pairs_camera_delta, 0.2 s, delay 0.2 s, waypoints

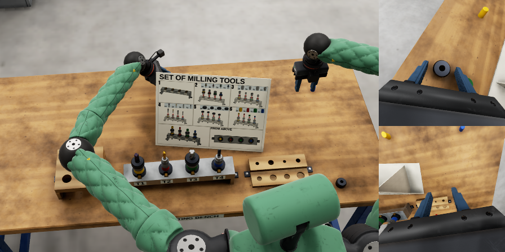R 417 -141 1774, 0 57 82, 99 -11 8, 47. L -82 -198 2098, 64 26 72, 30 78 -55, 65. Base. Camera 2426, 0 -57 -82

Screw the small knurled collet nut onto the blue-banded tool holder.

R: position x=+0 y=+0 z=-1 grip=-1 | L: position x=+0 y=+0 z=-1 rotation rx=+0.4 ry=-0.2 rz=+0.1 grip=-61 | base forward=+0 left=+0 turn_left=+0.0
